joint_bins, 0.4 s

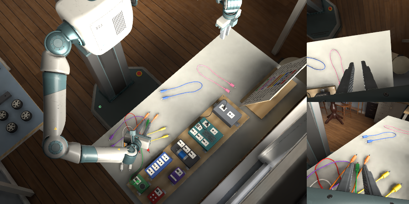R joints 58 46 -94 91 -51 58 -102, 447 -131 33, -40 71 -58, 87 49 0, 26. L joints 81 84 -88 124 85 -84 40, 425 475 211, 0 0 -100, 0 100 0, 22. Torso joints 802. Base. Camera 937 -375 1589, -33 21 -92, 68 73 -7

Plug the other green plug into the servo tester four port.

125 125 128 126 126 126 127 51 128 128 128 128 128 128 128 43 128 128 128 128
